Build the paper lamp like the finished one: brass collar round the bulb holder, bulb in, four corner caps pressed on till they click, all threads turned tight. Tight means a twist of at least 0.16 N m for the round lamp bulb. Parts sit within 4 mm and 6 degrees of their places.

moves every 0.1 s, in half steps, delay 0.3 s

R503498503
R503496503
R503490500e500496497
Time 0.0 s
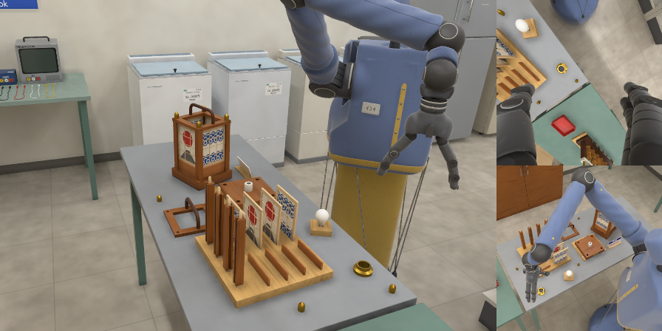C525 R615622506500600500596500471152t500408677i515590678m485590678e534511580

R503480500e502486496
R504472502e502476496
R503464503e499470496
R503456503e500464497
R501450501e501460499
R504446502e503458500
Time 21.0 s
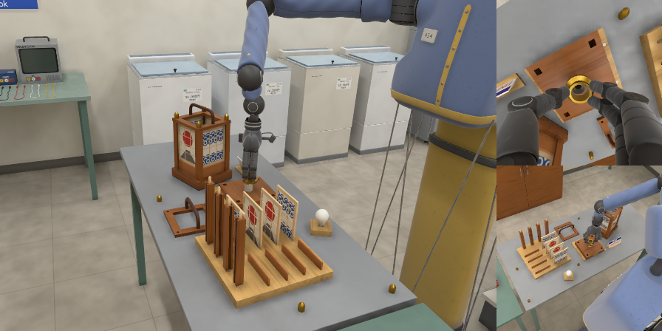C525 R507678616499600495489495401031t500473676i515526677m485526677e515533711

R502506500e498500492
R504506498e498502494
R504508498e500512498
R502504500
R502506500
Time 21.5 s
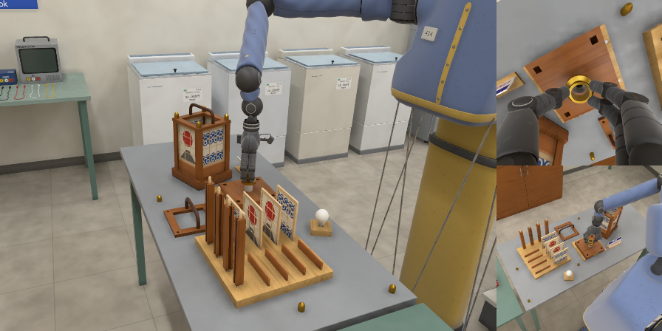C525 R505680617499600496488496401031t500473676i515526677m485526677e514533711

R502506500500502500500
R502504498
hold
hold
hold
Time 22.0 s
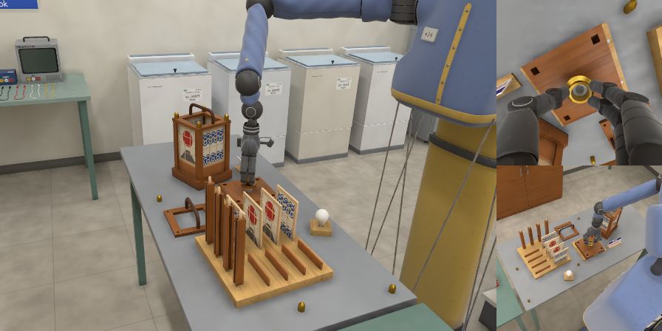C525 R505683617500600496488496401031t500473676i515526677m485526677e514535710

R504494500
R504496500
R502504500
R502512498
R502514498
R504512498
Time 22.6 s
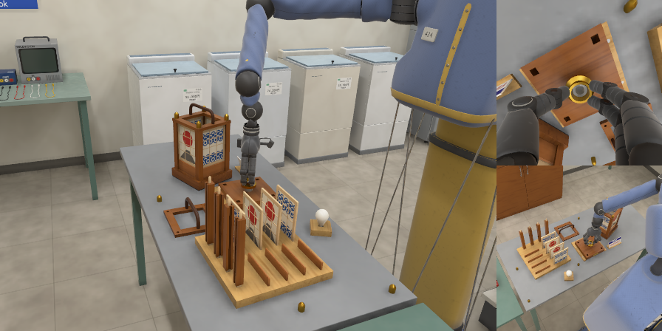C525 R505684617500600496488495401031t500473676i515526677m485526677e514535710

R504508500
R502504500
hold
hold
hold
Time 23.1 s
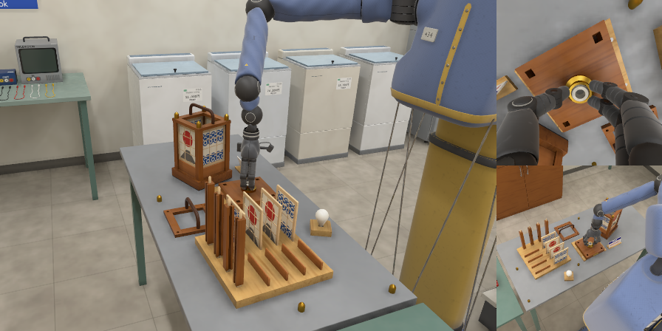C525 R506688617500600496488496401031t500473676i515526677m485526677e514538709

R502498498t500509497i500493498m500493498
Rt500501500i500499500m500499500
Rt500499500i500502500m500502500
Rt500498500i500503500m500503500
Rt500497500i500504500m500504500
R504498500t500497500
Ri500503500m500503500
hold
R502486500t500494500i500507500m500509500
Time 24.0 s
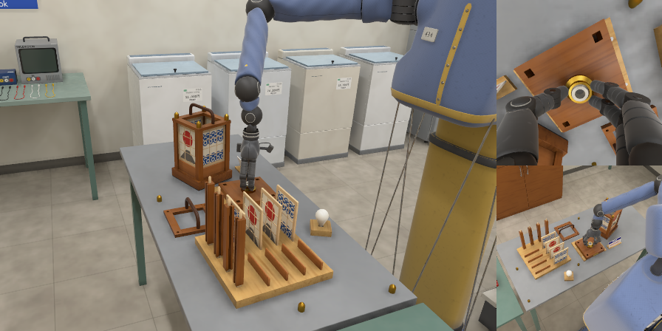C525 R505688617500600495488495401037t500469676i515529677m485529677e514538709

R502466500m500510501e500480504
R502440498t500495501i500505501m500507501
R504418498m500502501
R518414488502492500500t500498500
R543426467502480500500m500499500e492462484
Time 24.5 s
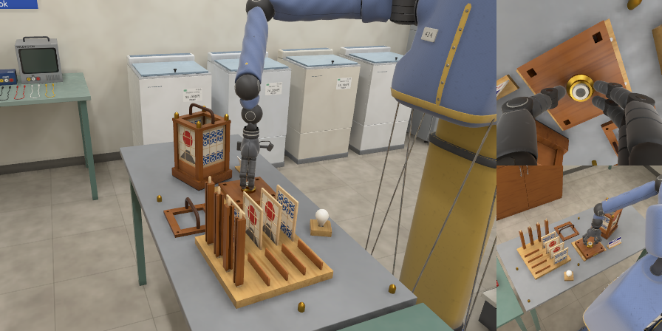C525 R505684617499600495488495401053t500462676i515537677m485538678e514534710

R569452443502468500500e483474452
R585482429504460500500e475494428
R593506422504456500500e472508409
R595512422502454500500
R595510424502456500500
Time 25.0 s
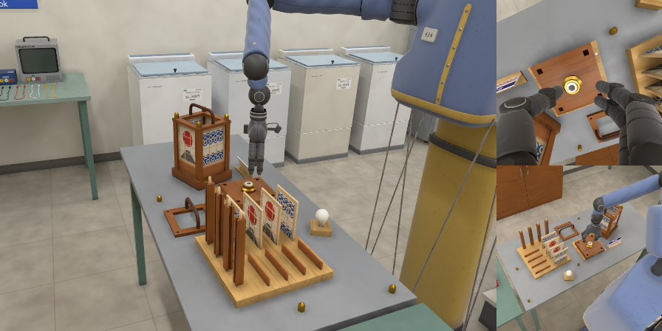C525 R513667611499600495501495400056t500460676i515538678m485539678e513526708

R597506424502456500500e484514390
R595508424502456500500e486510386
R595508422502454500500e492512380
R595510424502456500500e498520382
R591508426502456500500e504518382
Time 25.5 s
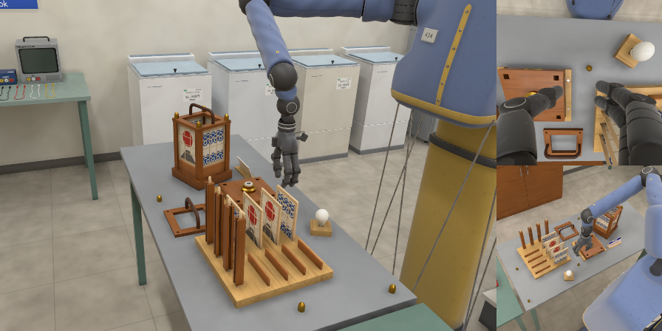C525 R537670590500600498540498409056t500460676i515538678m485539678e507529680

R583510433500460500500e508516396
R569508443500468502500
R551514461500478500500
R526520480500488500500
R510520494
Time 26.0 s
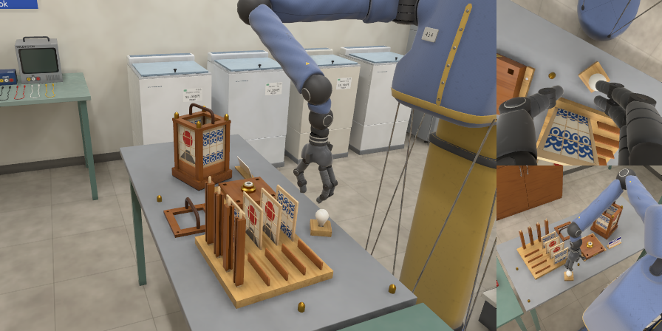C525 R561673571500600500573500432056t500460676i515538678m485539678e507532647

R502510500
hold
hold
hold
hold
